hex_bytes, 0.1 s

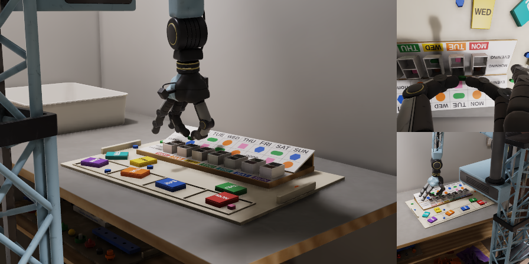R -21 332 1447, 3 99 11, -68 -6 73, 12, tips 0 -20 158, 30 110 168, 0 15 160, -30 111 168. Camera 1199, 0 22 98, 100 0 0

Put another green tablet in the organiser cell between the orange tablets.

80D7E78227F97FD7D6FFF800800800800800800800800800800800800
